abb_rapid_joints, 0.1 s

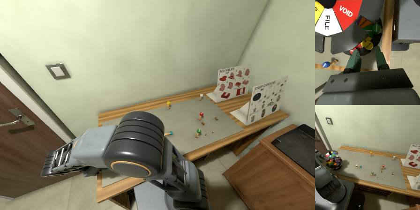R joints -62 22 107 -24 85 -29, 290 266 154, 13 -63 -77, -98 -19 -1, 38. Torso joints 489. Base. Camera 18 136 674, 70 -27 -66, -37 -93 0
MoveAbsJ [-61.7,21.7,106.9,-24.2,84.6,-29.3], vmax, fine, tool0;
g_MoveTo 38.2;
Set_torso [488.9];
Set_base [0.0,0.0,0.0];

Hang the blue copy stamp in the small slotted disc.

MoveAbsJ [-58.0,27.2,98.0,-16.5,91.2,-21.2], vmax, fine, tool0;
